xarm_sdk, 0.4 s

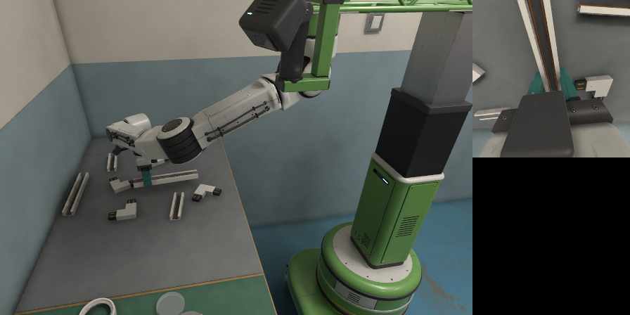R 811 -212 52, 0 -1 -100, -9 100 -1, 35. Base. Camera 659 759 718, -16 -84 -52, -98 19 0
arm.set_servo_cartesian([811.4, -211.9, 52.2, -179.5, 0.1, -174.8])
arm.set_gripper_position(314)
base.move(0.0, 0.0, 0.0)

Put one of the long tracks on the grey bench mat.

arm.set_servo_cartesian([811.5, -212.2, 23.1, -180.0, -0.1, -174.8])
arm.set_gripper_position(0)
